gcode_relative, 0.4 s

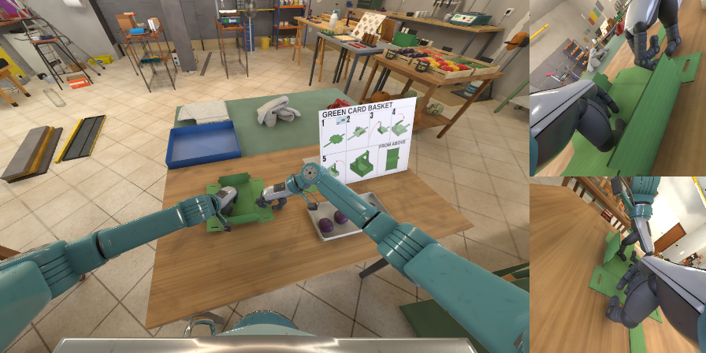R 488 -14 823, 0 17 -99, 4 98 17, 7, tips 17 31 106, 18 63 108, 6 43 74. L 498 121 819, 16 -5 -99, -93 32 -17, 6, tips 17 -32 105, 18 -63 108, 6 -44 74. Base. Head 0 48. Camera 135 0 1390, 67 0 -74, 0 -100 0

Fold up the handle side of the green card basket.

T1 G91 G1 X-2.5 Y9.1 Z3.1 A0.1 B-0.1 C0.0 S6.7
T2 G91 G1 X0.0 Y0.0 Z0.0 A0.0 B0.0 C0.0 S8.1
T2 M100 (thumb) 0.2 0.5 1.1
